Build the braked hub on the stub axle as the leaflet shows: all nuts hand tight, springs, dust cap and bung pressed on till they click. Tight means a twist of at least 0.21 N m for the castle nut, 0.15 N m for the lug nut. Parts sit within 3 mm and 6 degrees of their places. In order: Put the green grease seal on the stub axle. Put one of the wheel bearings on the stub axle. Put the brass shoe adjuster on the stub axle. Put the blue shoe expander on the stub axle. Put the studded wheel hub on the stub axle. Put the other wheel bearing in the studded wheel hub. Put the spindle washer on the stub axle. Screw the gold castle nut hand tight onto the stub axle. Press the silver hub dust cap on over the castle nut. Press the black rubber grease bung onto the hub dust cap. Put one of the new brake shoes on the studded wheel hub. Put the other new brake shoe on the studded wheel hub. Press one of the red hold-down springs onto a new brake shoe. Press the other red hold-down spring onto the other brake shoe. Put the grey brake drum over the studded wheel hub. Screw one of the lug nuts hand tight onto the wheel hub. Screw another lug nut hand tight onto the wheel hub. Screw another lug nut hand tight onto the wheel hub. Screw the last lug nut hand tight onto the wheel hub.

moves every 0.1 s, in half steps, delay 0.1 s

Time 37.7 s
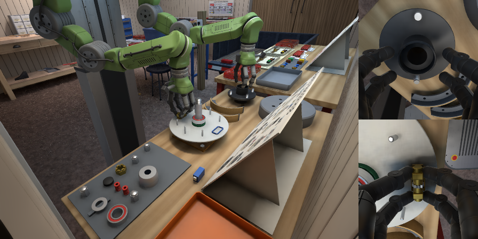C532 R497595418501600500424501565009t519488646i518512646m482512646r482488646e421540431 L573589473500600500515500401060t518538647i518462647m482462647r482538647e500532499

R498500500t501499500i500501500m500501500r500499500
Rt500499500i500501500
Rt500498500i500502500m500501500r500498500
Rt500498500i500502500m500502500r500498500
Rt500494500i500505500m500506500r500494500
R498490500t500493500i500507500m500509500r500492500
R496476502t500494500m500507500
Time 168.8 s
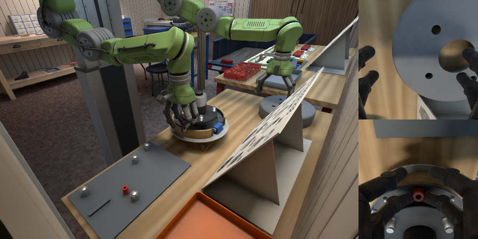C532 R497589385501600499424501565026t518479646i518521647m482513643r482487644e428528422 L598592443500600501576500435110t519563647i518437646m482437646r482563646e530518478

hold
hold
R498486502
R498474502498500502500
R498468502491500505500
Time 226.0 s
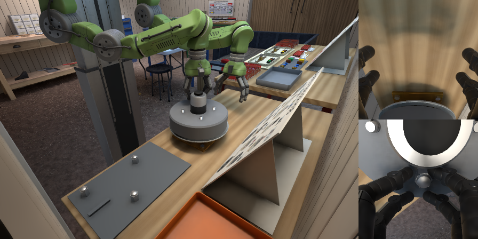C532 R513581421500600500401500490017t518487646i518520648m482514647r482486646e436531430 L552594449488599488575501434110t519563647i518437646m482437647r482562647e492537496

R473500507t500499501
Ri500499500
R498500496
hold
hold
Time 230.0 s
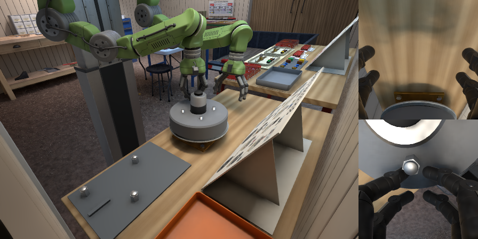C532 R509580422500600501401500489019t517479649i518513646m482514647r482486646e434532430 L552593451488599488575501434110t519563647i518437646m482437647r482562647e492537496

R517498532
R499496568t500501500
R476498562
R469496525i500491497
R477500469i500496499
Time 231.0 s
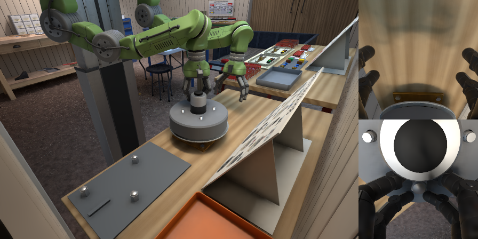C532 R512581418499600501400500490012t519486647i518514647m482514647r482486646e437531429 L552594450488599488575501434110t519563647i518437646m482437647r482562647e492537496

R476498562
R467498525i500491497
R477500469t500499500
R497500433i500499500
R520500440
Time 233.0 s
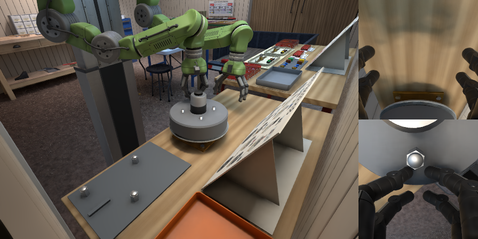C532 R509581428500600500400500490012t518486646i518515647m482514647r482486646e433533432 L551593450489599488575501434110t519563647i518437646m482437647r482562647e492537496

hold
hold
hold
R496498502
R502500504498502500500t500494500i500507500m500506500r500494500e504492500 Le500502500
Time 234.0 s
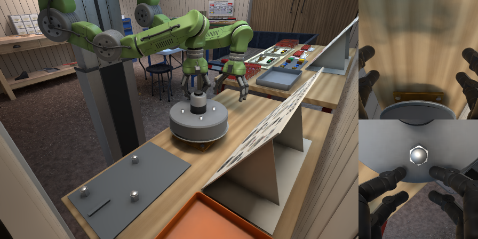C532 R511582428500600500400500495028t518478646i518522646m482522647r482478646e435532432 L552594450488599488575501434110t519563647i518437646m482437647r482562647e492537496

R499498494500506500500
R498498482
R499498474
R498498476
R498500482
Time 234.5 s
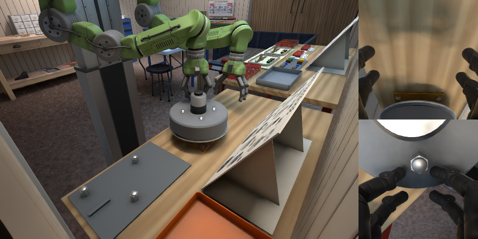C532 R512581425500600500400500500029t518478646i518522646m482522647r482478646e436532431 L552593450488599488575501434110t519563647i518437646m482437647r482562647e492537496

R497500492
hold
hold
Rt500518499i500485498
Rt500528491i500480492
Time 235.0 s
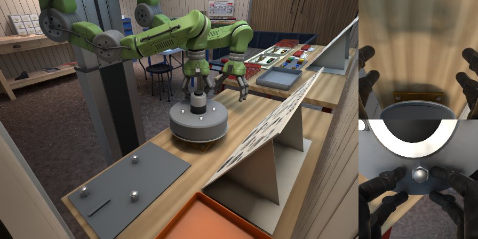C532 R512582423500600500400500499029t518478646i518522646m482522647r482478646e436531430 L552593450488599488575501434110t519563647i518437646m482437647r482562647e492537496

Rt500528490i500480492
Rt500532482i500480491
R496498500t500532479
Rt500533475
Rt500534471
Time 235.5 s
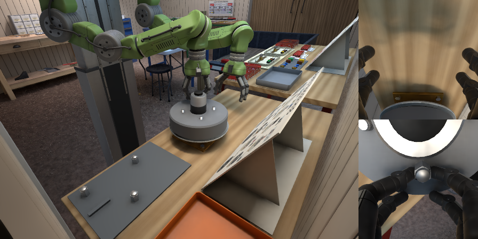C532 R513582423500600500400500499013t518492645i518521646m482522647r482478646e436531430 L552594450488599488575501434110t519563647i518437646m482437647r482562647e492537496

Rt500533471
Rt500532470
hold
hold
hold
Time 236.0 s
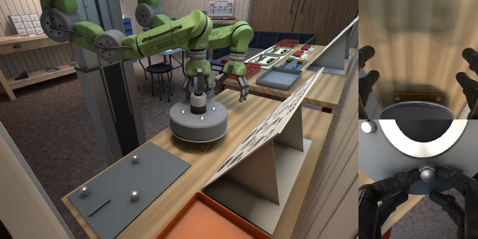C532 R513582423500600500400500498012t518497641i518526647m482522647r482478646e437531430 L552594450488599488575501434110t519563647i518437646m482437647r482562647e492537496

hold
hold
hold
R492498501500518498500
R494498499500534498500
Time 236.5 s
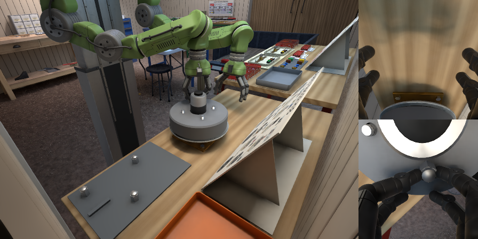C532 R513582423500600500400500498012t518499639i518527647m482522647r482478646e437531430 L552594450488599488575501434110t519563647i518437646m482437647r482562647e492537496

R496498500500542498500
R496498500500540500500
R494498501500528500500
hold
hold
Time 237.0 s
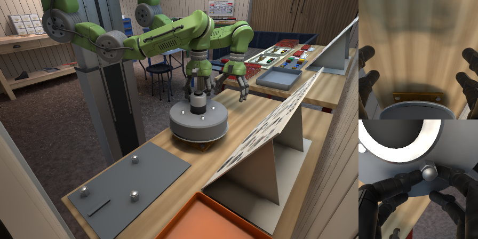C532 R514582422499600500403499524013t517500639i518528648m482522647r482478646e438532430 L552594450488599488575501434110t519563647i518437646m482437647r482562647e492537496

hold
hold
Rt500515486i500478493
Rt500506496i500492499
Rt500499500i500501500
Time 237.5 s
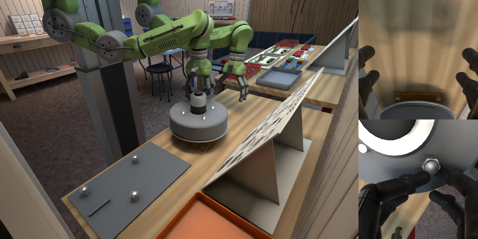C532 R514581423500600500404500527004t518507633i518527648m482522647r482478646e438532430 L552594450488599488575501434110t519563647i518437646m482437647r482562647e492537496

Ri500501500m500502500r500498500
Rt501499500i500502500m500503500r500497500
Rt501499500i500502500m500504500r500496500
Rt501496501i500504499
Rm500501500r500499500
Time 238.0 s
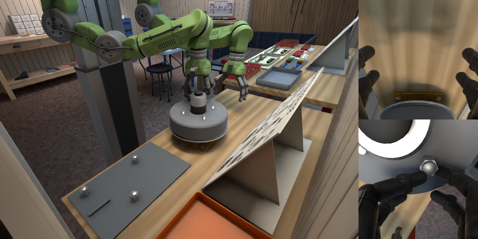C532 R514581423500600500404500527010t517503635i518529648m482525647r482475646e438532430 L552593450488599488575501434110t519563647i518437646m482437647r482562647e492537496

Rt500496501i500501500m500499500r500501500
Ri500499500r500502500
Ri500497500
Ri500496500m500499500
Rt500501500
hold
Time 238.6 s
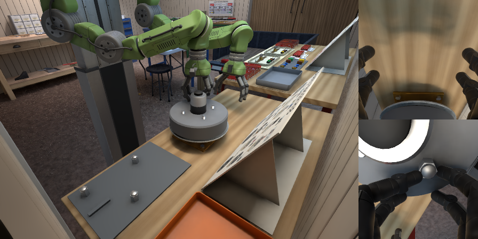C532 R513581422500600500404500527015t518498636i518529648m482525647r482476646e438532430 L552593450488599488575501434110t519563647i518437646m482437647r482562647e492537496

Rt500502500
hold
Ri500498500
R496500502500494498500t501485509i500496499m500497500r500502500
R487498507500460498500t501481511m500491500r500508500
R478498514500430498500t501491506i500487496m500490497r500509497
R478496522500444498500t500514494i500466486m500472487r500529487
R483498524t500531482i500451471m500459473r500541473
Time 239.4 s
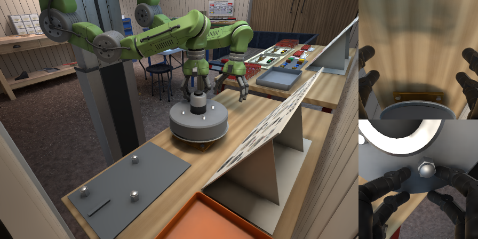C532 R511581424500600500400500502027t519483646i518526647m482518646r482482646e435532431 L552593450488599488575501434110t519563647i518437646m482437647r482562647e492537496

R488498517500496500500t500529481i500456469m500462472r500538472
R491498505t500523486i500465476m500467477r500533477
R490500499t500521487i500468478m500469479r500531479
R489498491t500487507i500509506m500511507r500489507
R494498459t500489505i500506504m500507505r500492505
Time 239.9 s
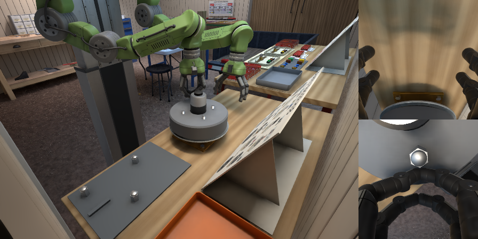C532 R508581427501600500400501492000t519498640i518507641m482505640r482495640e432532432 L552594450488599488575501434110t519563647i518437646m482437647r482562647e492537496

R501498432t500488505i500509505m500510505r500489505
R518500440t501501500i500499500m500499500r500501500
R529502477t501516494i500482492m500484493r500516493
R521500530t500522489i500471484m500472484r500528484
R501498566t500495502i500506503m500507503r500493503
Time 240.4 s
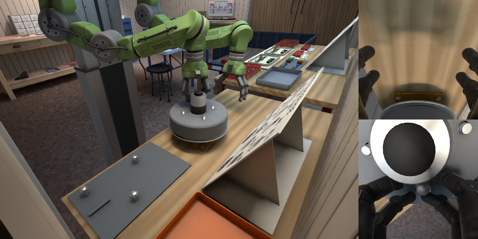C532 R511581418500600500400500492003t519491644i518509644m482508644r482492644e436531429 L552593450488599488575501434110t519563647i518437646m482437647r482562647e492537496

R496498504500500500500r500491504
Ri500515508m500508504r500492504
Rt500499501i500520509m500504501
Ri500517506
Ri500518506
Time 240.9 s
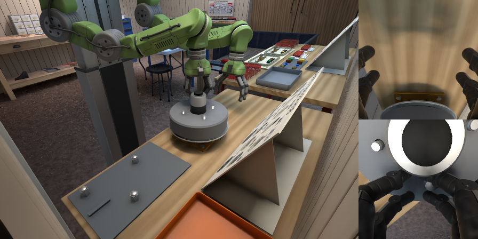C532 R513580419501600498400501491004t519486646i518506644m482514647r482487646e437531429 L552593450488599488575501434110t519563647i518437646m482437647r482562647e492537496

Ri500519506
R479510528i500519506
R466508559504502500500i500513503
R470506535i500503500
R489504471i500498499
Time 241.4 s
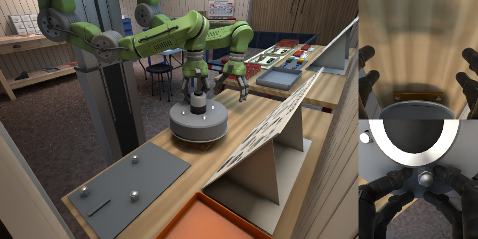C532 R510582423500600500400500492024t519486647i518526650m482514646r482486646e433532431 L552594450488599488575501434110t519563647i518437646m482437647r482562647e492537496

R511504447i500496499
R529504469i500495499
R524502519i500493498
R508502563i500492498
R483500567i500491498
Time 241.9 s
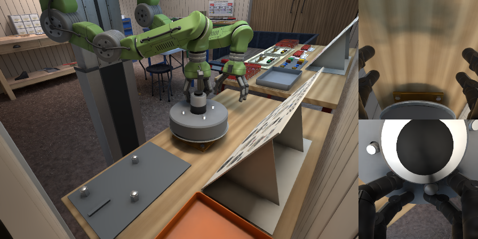C532 R513582419499600500400499492021t518486647i518522648m482514646r482486646e437531429 L552594450488599488575501434110t519563647i518437646m482437647r482562647e492537496

R464500557506500501500i500488498
R469500523i500487497
Ri500495499
Ri500499500
Ri500502501
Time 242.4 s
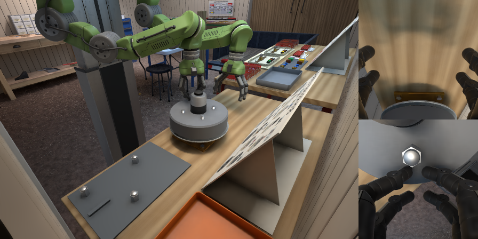C532 R508582428500600500400500492010t519486647i518512646m482514646r482486646e432533432 L552593451488599488575501434110t519563647i518437646m482437647r482562647e492537496

hold
hold
R494498503i500501500
R494498501
hold
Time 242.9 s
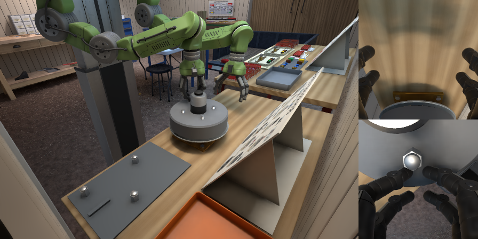C532 R508582427499600501400500492012t519486647i518513647m482514646r482486646e432533432 L552593450488599488575501434110t519563647i518437646m482437647r482562647e492537496

hold
hold
R498494460498490498500
R501490430498480498500
R516492441
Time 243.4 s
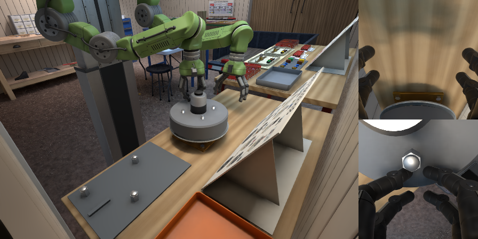C532 R508582425500600501401500489013t518485647i518514647m482514646r482486646e432533431 L552594450488599488575501434110t519563647i518437646m482437647r482562647e492537496

R526496483500494500500t501507498
R517498534t500502499
R493498568
R472498557
R466498523i500490497
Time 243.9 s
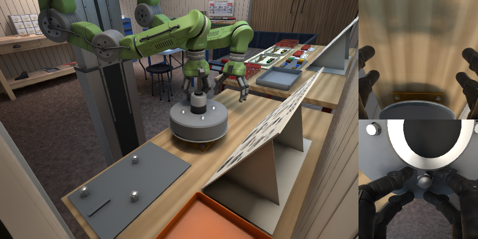C532 R511581423500600501402500482020t518486646i518523649m482514646r482486646e435531431 L552594449488599488575501434110t519563647i518437646m482437647r482562647e492537496

R479500468
R503500434i500499499
R524500442
R529502475t502508498i500501500
R515500530
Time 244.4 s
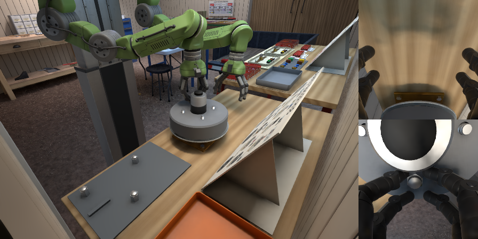C532 R509581419500600500402500482014t518484647i518514646m482514646r482486646e434531429 L552593451488599488575501434110t519563647i518437646m482437647r482562647e492537496

R493498568t500501500
R472496559t500499500
R465496527t500499500i500490498
R479500470
R503500432i500498500
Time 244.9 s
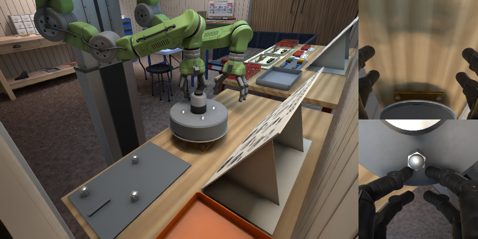C532 R507581427501600500402501482013t518486646i518515647m482514646r482486646e431532431 L551593450488599488575501434110t519563647i518437646m482437647r482562647e492537496

R524502440
R531502473t502508498i500501500
R517500532
R493498568t500501500
R470496559
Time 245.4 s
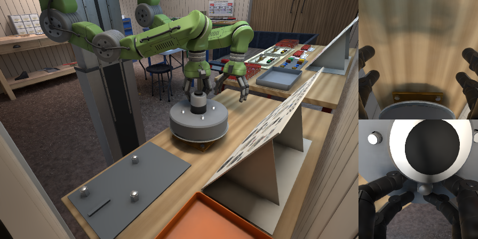C532 R512582420500600500402500482013t518486647i518515647m482514646r482486646e436531429 L552594449488599488575501434110t519563647i518437646m482437647r482562647e492537496

R465496527i500490498
R481498470i500495499
R503500432i500498500
R524502440
R529502473
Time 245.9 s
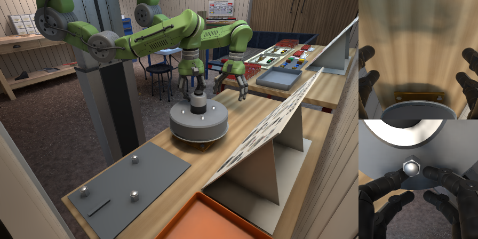C532 R507581424501600501402501482016t516482648i518514647m482514646r482486646e432532430 L551593451489599488575500434110t519563647i518437646m482437647r482562647e492537496

R515500532t501503499
R493496568
R472496559i500499499
R465496531i500491497
R475498506
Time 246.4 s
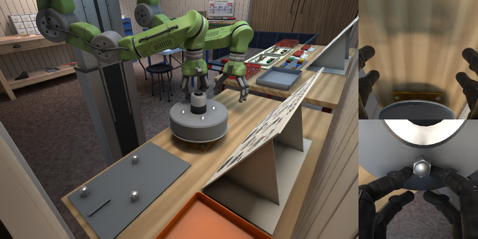C532 R509581426500600500402500482015t519486647i518517648m482514646r482486646e433532431 L551593449488599488575501434110t519563647i518437646m482437647r482562647e492537496

R490500499i500499500
R498502496
hold
R498500500t500497500i500503500m500503500r500497500
R506498505500496500500t500491500i500508500m500508500r500491500
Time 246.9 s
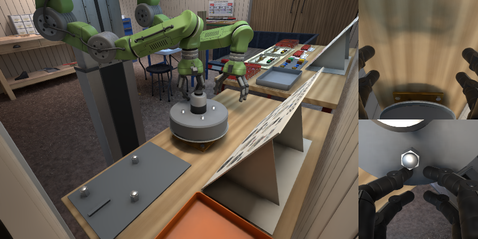C532 R507582427500600500402500482012t519486647i518514647m482514646r482486646e430533432 L552594450488599488575501434110t519563647i518437646m482437647r482562647e492537496

R513498507500492500500i500508500
R514500505500496500500
R508500503500504500500
R502500500500510500500
R502498498500510500500
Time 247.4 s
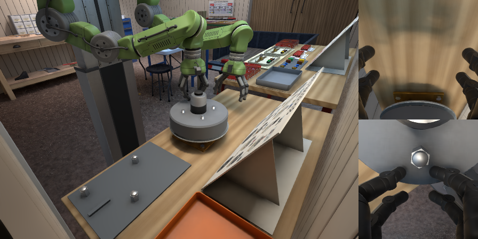C532 R509582428500600500402500481029t519478647i518522647m482522647r482478646e433532432 L552593450488599488575501434110t519563647i518437646m482437647r482562647e492537496

R501498488
R500498478
R501500474
R500500476
hold
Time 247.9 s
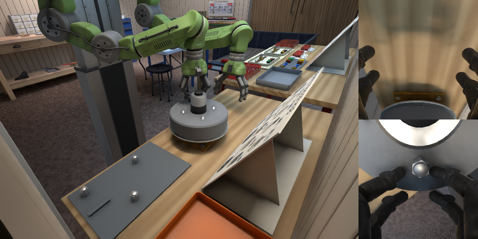C532 R510582425500600501401500485029t519477647i518522647m482522647r482478646e435532431 L552593450488599488575501434110t519563647i518437646m482437647r482562647e492537496

R498498496
hold
hold
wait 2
R500500500
hold
